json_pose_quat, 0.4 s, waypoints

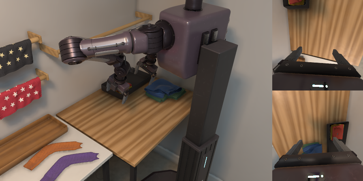R 381 -33 1032, 31 6 -95, 93 20 31, 107. L 327 213 1031, 32 -3 -95, -93 -19 -31, 108. Base. Camera -626 895 1822, 63 -55 -54, -64 -77 3
{"right": {"position": [0.381, -0.033, 1.032], "rotation": [0.100, 0.622, 0.767, 0.122], "gripper": 0.107}, "left": {"position": [0.327, 0.213, 1.031], "rotation": [0.090, -0.761, 0.628, -0.136], "gripper": 0.108}, "base": [0.000, 0.000, 0.000]}

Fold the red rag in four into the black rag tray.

{"right": {"position": [0.381, -0.032, 1.032]}, "left": {"position": [0.328, 0.212, 1.031]}}
